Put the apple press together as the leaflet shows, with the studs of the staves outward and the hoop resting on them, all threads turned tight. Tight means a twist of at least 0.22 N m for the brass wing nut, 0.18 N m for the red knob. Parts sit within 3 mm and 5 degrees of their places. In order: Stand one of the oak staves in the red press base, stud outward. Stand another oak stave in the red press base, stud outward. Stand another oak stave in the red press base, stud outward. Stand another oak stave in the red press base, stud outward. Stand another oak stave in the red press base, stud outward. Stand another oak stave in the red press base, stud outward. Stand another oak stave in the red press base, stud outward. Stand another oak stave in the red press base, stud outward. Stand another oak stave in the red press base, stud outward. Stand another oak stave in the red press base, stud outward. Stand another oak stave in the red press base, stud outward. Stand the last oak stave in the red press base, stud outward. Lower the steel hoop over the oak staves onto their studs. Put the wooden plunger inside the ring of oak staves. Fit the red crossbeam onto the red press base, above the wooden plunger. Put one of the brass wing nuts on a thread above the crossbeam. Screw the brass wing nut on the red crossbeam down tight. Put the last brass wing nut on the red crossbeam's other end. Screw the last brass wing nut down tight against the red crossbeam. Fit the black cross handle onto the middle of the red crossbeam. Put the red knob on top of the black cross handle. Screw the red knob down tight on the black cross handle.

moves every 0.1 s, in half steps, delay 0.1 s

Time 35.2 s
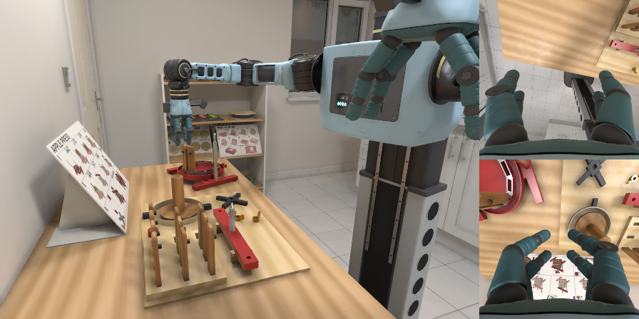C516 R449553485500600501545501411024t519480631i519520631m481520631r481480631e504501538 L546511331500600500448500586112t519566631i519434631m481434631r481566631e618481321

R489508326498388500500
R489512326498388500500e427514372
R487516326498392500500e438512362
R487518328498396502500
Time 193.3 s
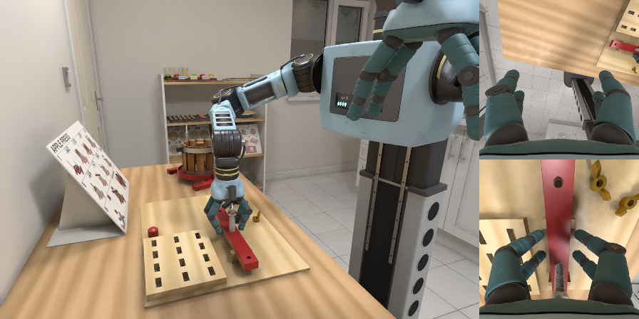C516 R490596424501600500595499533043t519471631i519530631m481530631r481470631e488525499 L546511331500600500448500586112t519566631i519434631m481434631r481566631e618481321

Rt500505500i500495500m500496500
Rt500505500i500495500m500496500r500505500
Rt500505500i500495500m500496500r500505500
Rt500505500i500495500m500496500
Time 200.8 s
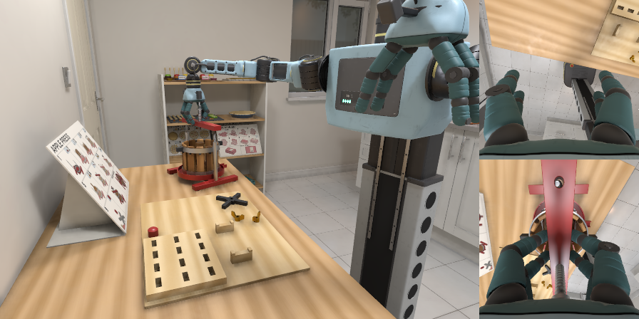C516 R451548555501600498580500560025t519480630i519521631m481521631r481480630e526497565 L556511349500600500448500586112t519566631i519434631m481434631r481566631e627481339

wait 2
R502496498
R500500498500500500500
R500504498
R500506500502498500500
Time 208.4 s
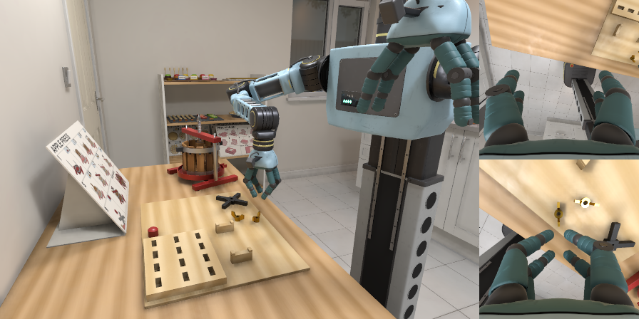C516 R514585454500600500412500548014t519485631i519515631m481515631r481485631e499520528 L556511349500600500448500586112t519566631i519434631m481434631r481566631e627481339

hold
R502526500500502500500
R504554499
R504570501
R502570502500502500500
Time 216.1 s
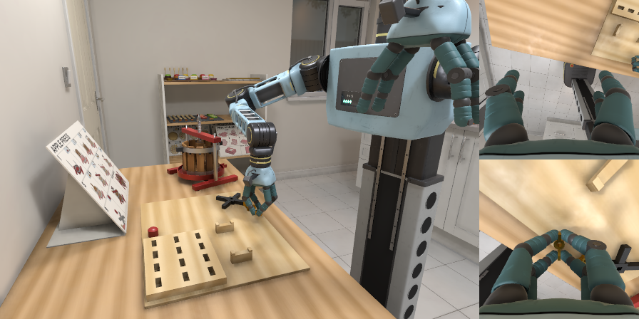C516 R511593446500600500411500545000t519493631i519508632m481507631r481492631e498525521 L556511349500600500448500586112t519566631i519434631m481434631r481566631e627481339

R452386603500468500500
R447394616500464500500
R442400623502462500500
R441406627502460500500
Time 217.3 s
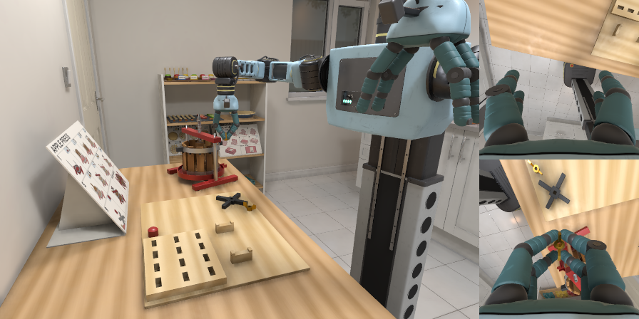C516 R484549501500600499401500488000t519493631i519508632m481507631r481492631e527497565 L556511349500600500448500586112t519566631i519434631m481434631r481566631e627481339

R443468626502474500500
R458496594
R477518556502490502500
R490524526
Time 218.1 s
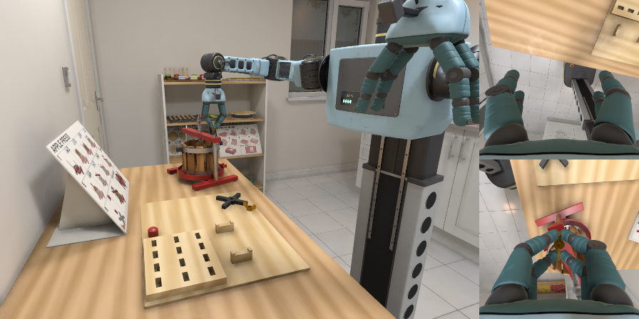C516 R473546524500600500404500472000t519493631i519508632m481507631r481492631e535496569 L556511349500600500448500586112t519566631i519434631m481434631r481566631e627481339

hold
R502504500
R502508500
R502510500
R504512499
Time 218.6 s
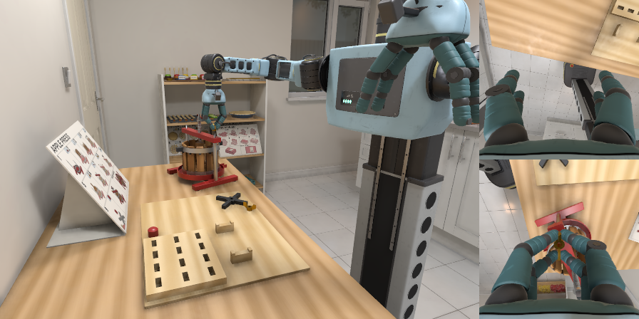C516 R473547524500600500404500472000t519493631i519508632m481507631r481492631e535496569 L556511349500600500448500586112t519566631i519434631m481434631r481566631e627481339

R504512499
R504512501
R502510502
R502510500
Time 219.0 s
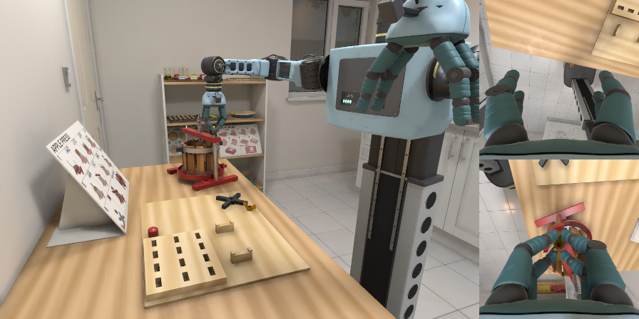C516 R473549524500600500404500472000t519493631i519508632m481507631r481492631e535496569 L556511349500600500448500586112t519566631i519434631m481434631r481566631e627481339

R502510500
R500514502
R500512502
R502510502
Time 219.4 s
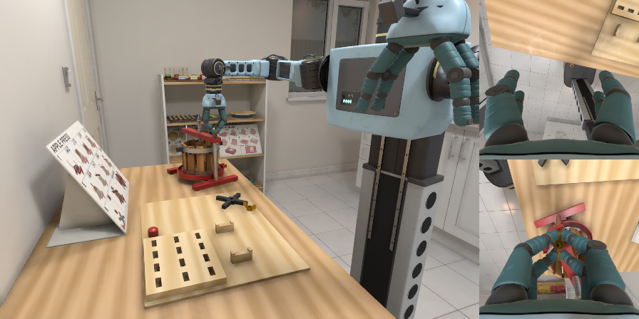C516 R473551524500600500404500472000t519494631i519508632m481507631r481492631e535496569 L556511349500600500448500586112t519566631i519434631m481434631r481566631e627481339

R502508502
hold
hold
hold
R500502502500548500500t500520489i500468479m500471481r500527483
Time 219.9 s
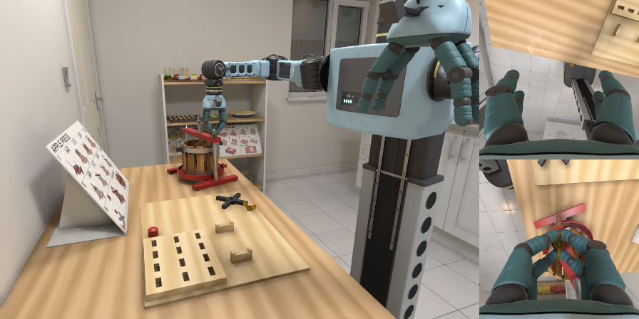C516 R474552524499600500404499472000t519493631i519508632m481507631r481492631e535496569 L556511349500600500448500586112t519566631i519434631m481434631r481566631e627481339

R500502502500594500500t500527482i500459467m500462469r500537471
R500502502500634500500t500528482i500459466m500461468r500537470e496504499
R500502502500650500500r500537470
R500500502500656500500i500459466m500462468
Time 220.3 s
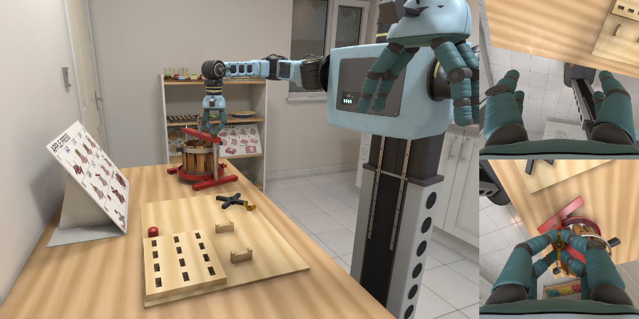C516 R473552524499600500400499508000t519494631i519507632m481506631r481493630e535495569 L556511349500600500448500586112t519566631i519434631m481434631r481566631e627481339

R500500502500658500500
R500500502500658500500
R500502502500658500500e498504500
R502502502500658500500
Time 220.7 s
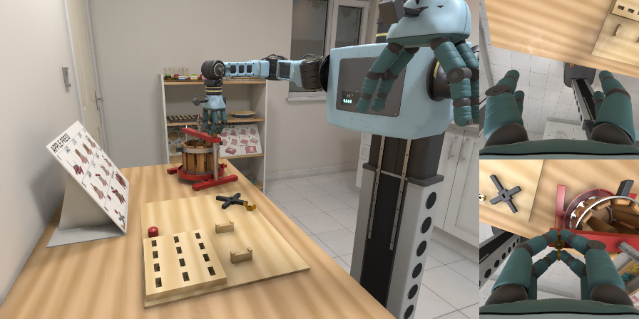C516 R473552524499600500441500580000t519494631i519507631m481506630r481493630e535495569 L556511349500600500448500586112t519566631i519434631m481434631r481566631e627481339

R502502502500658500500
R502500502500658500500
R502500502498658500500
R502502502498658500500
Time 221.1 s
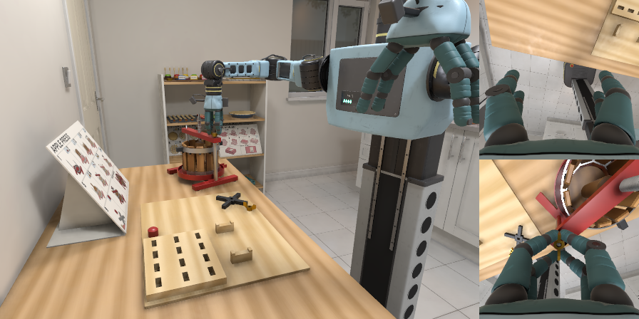C516 R473552524500600501522499598000t519494631i519507631m481506630r481493630e535496569 L556511349500600500448500586112t519566631i519434631m481434631r481566631e627481339

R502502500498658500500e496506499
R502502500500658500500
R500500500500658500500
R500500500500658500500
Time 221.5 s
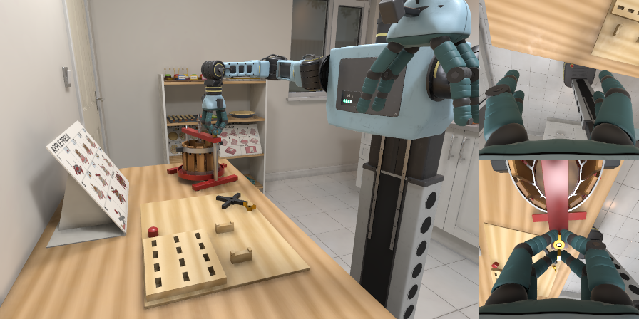C516 R473552524500600500588500547000t519494631i519507631m481506630r481493630e535496569 L556511349500600500448500586112t519566631i519434631m481434631r481566631e627481339

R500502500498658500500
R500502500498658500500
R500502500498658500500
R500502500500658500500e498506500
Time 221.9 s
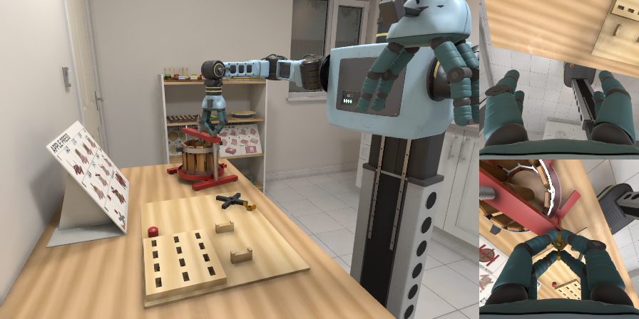C516 R473552524500600500593500464000t519494631i519507631m481506631r481493630e535495569 L556511349500600500448500586112t519566631i519434631m481434631r481566631e627481339

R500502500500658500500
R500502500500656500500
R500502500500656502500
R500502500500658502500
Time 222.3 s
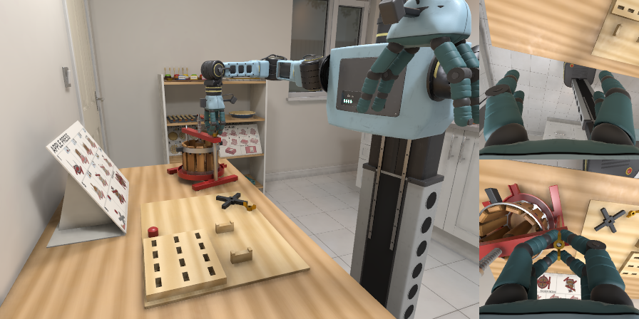C516 R474552524501600500534500406000t519494631i519507631m481506630r481493630e535496569 L556511349500600500448500586112t519566631i519434631m481434631r481566631e627481339

R500500500500650502500t500521488i500467477m500469478r500530480
R500500502498610502500t500508497i500487494m500488494r500511495
R500496502498564500500t500499500i500501500m500501500r500499500
R500486502t500497500i500503500m500503500r500497500
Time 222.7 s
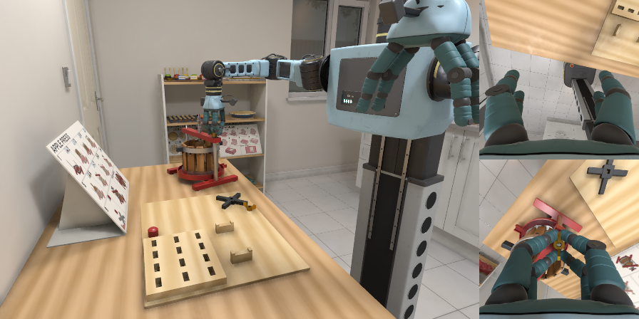C516 R474552524500600500457500410000t519493631i519507632m481507631r481492630e535495569 L556511349500600500448500586112t519566631i519434631m481434631r481566631e627481339

R500476502500504500500t500495500i500505500m500505500r500495500
R498470502500464502500t500483499i500517499m500517500r500482500e498508500
R498470502500422500500t500477499i500521499m500523499r500479500
R497478505500390500500t500483499i500517499m500517500r500484500
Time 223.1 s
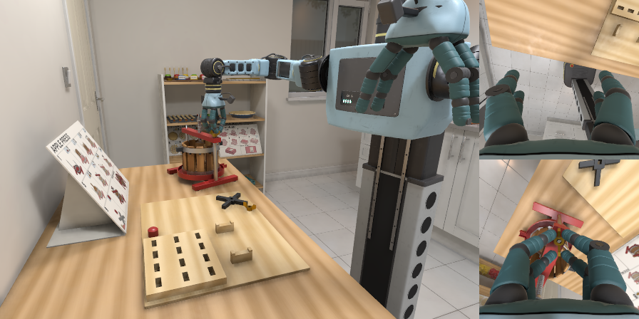C516 R473550524500600500450500413012t519486632i519514632m481513631r481486631e535495569 L556511349500600500448500586112t519566631i519434631m481434631r481566631e627481339

R495486505500376498500t500493500
R495492505501370496500i500503500
R495496505501370496500
R495496505505368493500
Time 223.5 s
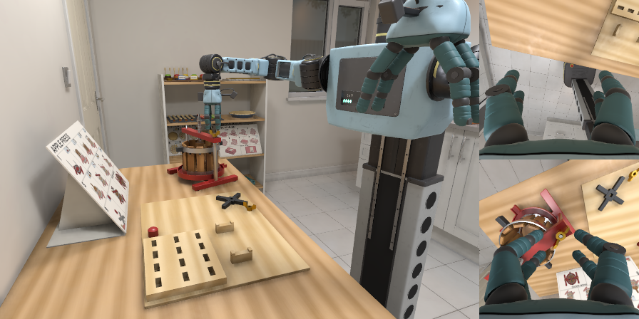C516 R472547525501600500510500401044t519470631i519530631m481530631r481470631e534495569 L556511349500600500448500586112t519566631i519434631m481434631r481566631e627481339

R497496505507368491500
R495494505511368490500
R494492503515368490500
R496492503523368490500
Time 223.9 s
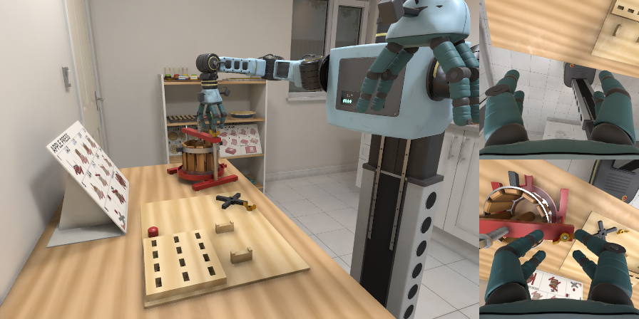C516 R471546526504600505573500432044t519470631i519530631m481530631r481470631e531496568 L556511349500600500448500586112t519566631i519434631m481434631r481566631e627481339

R496492503529370491500
R498492502536370496500e485508494
R498492502541370504500e498504498
R500490502547370513500e518500509
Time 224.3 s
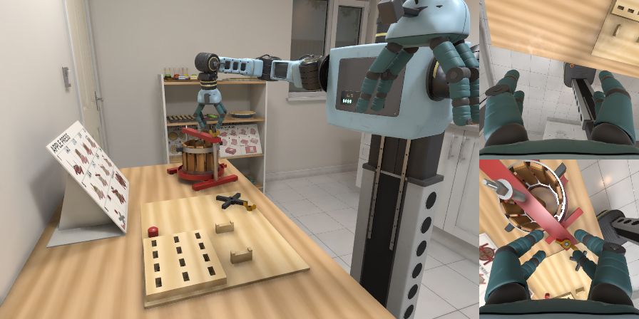C516 R470545526500598520600501497044t519470631i519530631m481530631r481470631e527496566 L556511349500600500448500586112t519566631i519434631m481434631r481566631e627481339

R502490502548376521500
R502492502537408518500
hold
hold
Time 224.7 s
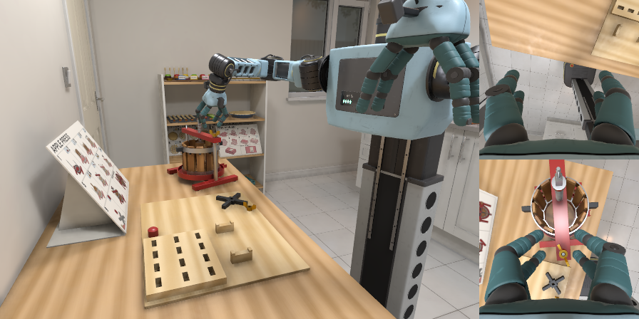C516 R469544527473590535580501559044t519470631i519530631m481530631r481470631e532496568 L556511349500600500448500586112t519566631i519434631m481434631r481566631e627481339

hold
hold
hold
R504498499500500500500
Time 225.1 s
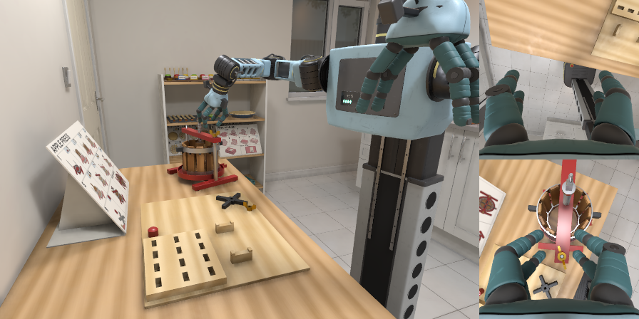C516 R469544527468588536574500567044t519470631i519530631m481530631r481470631e533495568 L556511349500600500448500586112t519566631i519434631m481434631r481566631e627481339

hold
R504506499
R502518502
R502528502
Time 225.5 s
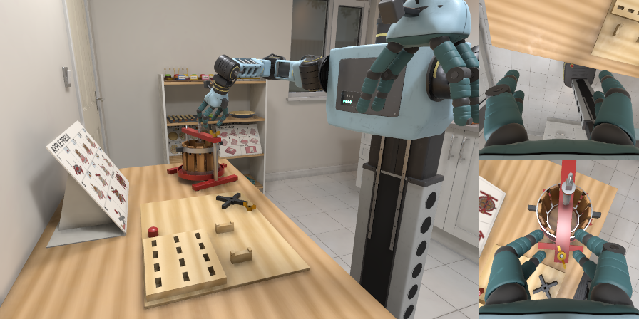C516 R469544527468588536574500567044t519470631i519530631m481530631r481470631e533495568 L556511349500600500448500586112t519566631i519434631m481434631r481566631e627481339

R502530502
R509524491
R520514475
R523506456
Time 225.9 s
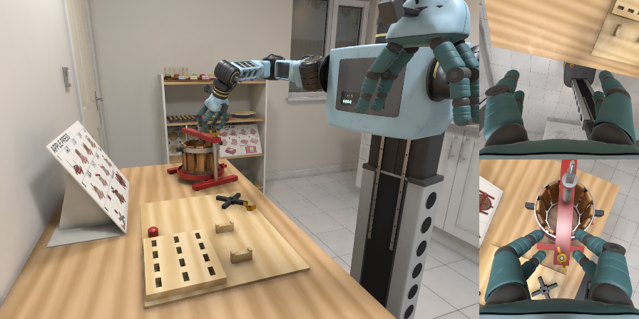C516 R469548527468588536574500567044t519470631i519530631m481530631r481470631e533495568 L556511349500600500448500586112t519566631i519434631m481434631r481566631e627481339

R513502443
R493500442
R470500450
R452500467
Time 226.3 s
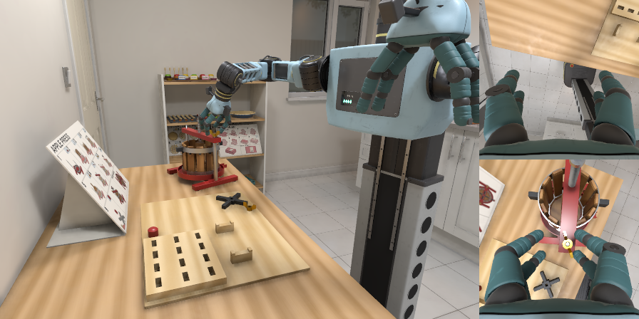C516 R471549519468588536574500567044t519470631i519530631m481531631r481470631e527497566 L556511349500600500448500586112t519566631i519434631m481434631r481566631e627481339

R442498489m500497500
R446498515m500495499
R455498537m500494499
R474500553m500493499
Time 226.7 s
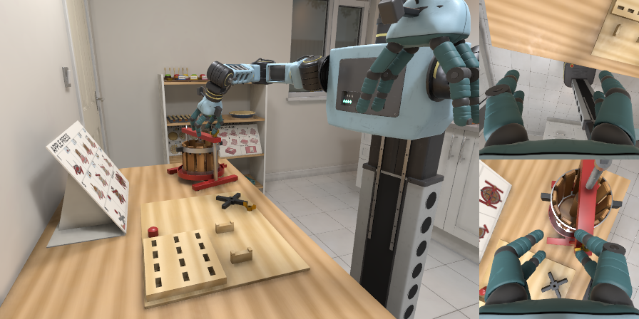C516 R463549516469588536575499567044t519470631i519530631m481534632r481470631e520500562 L556511349500600500448500586112t519566631i519434631m481434631r481566631e627481339

R498500563
R524500559m500498500
R546500545m500501501
R558500523m500503501
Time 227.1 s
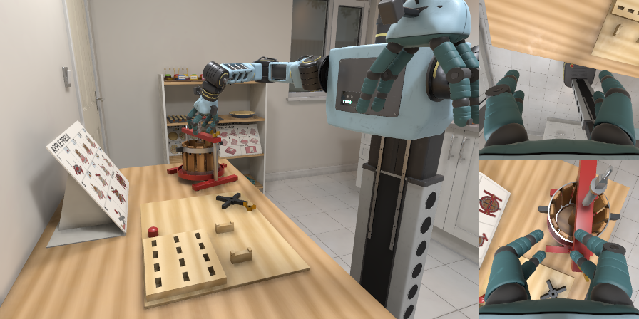C516 R460549524468588536575500567044t519470631i519530631m481525630r481470631e526497565 L556511349500600500448500586112t519566631i519434631m481434631r481566631e627481339

R562500498m500506501
R555500475m500508501
R539500455m500509501
R517500443m500507501
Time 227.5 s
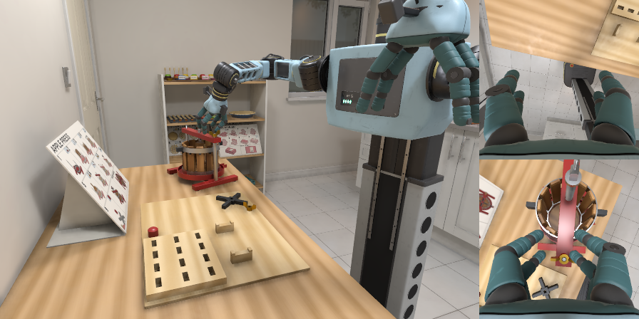C516 R469549526467587536574500567044t519470631i519530631m481526630r481470631e532495568 L556511349500600500448500586112t519566631i519434631m481434631r481566631e627481339

R495500440m500505501
R471500448
R452500465m500499500
R444500489m500496499
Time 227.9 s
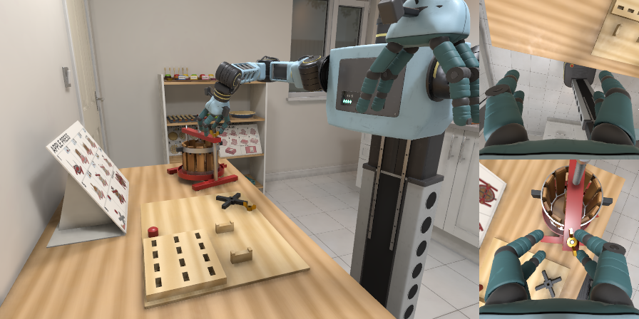C516 R470550517468588536574500567044t519470631i519530631m481536632r481470631e525498564 L556511349500600500448500586112t519566631i519434631m481434631r481566631e627481339

R444500515m500493499
R455498537m500491499
R472498555m500489499
R490500566m500486499
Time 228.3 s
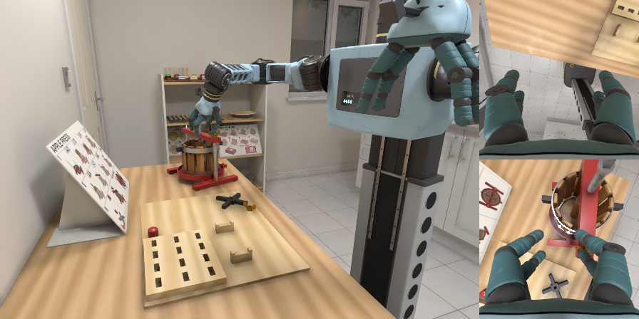C516 R462550517469588536575499566044t519470631i519530631m481540631r481470631e520500562 L556511349500600500448500586112t519566631i519434631m481434631r481566631e627481339

R511506567m500484499e554482534
R529508554m500483499
R540510538m500487500
R549514515
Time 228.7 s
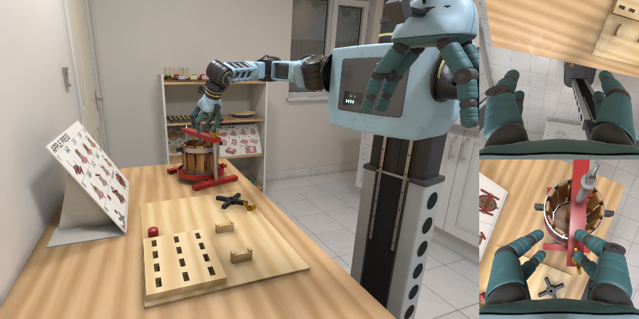C516 R464548524469588536575499566044t519470631i519530631m481527629r481470631e527497565 L557511348500600500448500586112t519566631i519434631m481434631r481566631e627481339

R550512486m500502503
R540506461m500509505
R521498442m500509502
R496496440m500509501
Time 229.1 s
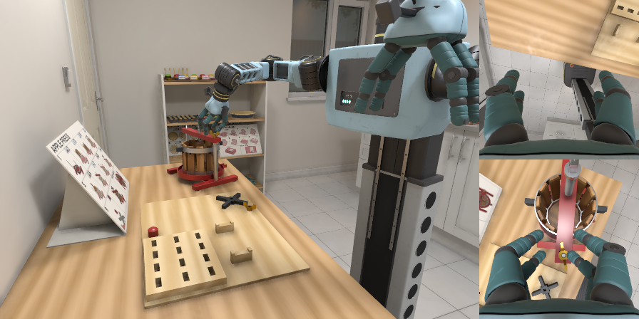C516 R470550524468588536574500567044t519470631i519530631m481521630r481470631e531496568 L555511349500600500449500586112t519566631i519434631m481434631r481566631e627481339

R471500448
R452500467m500502499
R444500491
R446500515m500497499
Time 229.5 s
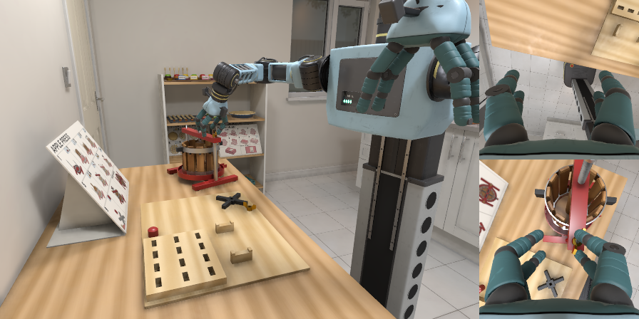C516 R468550516468588536574500567044t519470631i519530631m481534632r481470631e522499563 L556511349500600500448500586112t519566631i519434631m481434631r481566631e627481339

R455500537m500494499
R474500553
R498500563m500495500
R522498559
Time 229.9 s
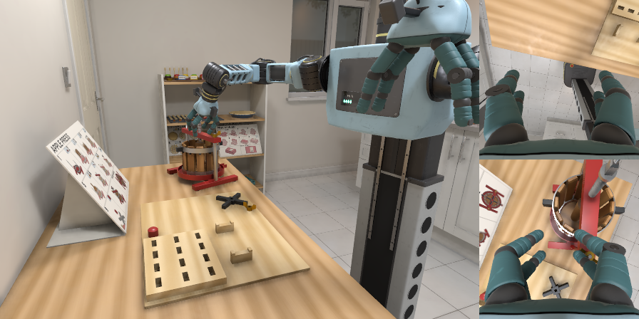C516 R460550519468588536575499567044t519470631i519530631m481529630r481470631e522499562 L556511349500600500448500586112t519566631i519434631m481434631r481566631e627481339

R544498546
R557500525m500503501
R563500500m500506501
R557502475m500508502
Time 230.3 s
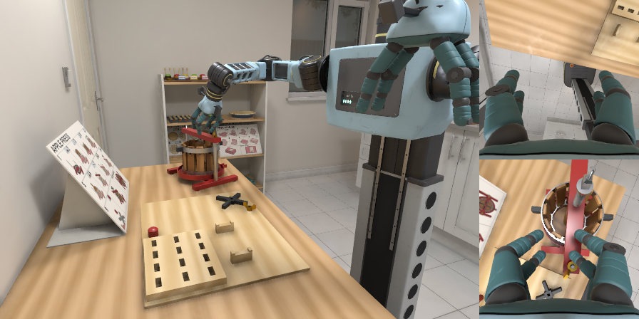C516 R464550527468588536574500567044t519470631i519530631m481523630r481470631e530496567 L556511349500600500448500586112t519566631i519434631m481434631r481566631e627481339

R541500455m500508501
R519500442m500507501
R494500438
R482496450
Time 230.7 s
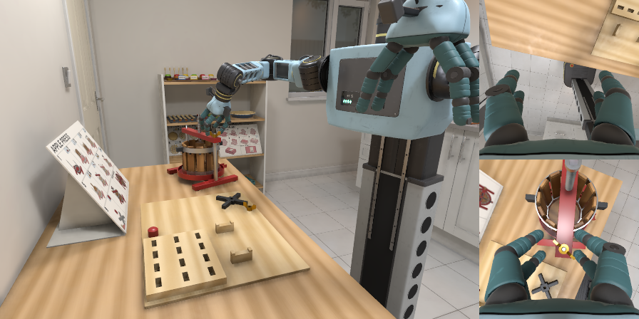C516 R471550522468587536574500567044t519470631i519530631m481532632r481470631e529496567 L556511349500600500448500586112t519566631i519434631m481434631r481566631e627481339

R485488468m500498500
R492476485m500496499
R499466494m500494499
R503468504495476493500t500512500i500488500m500501499r500512500
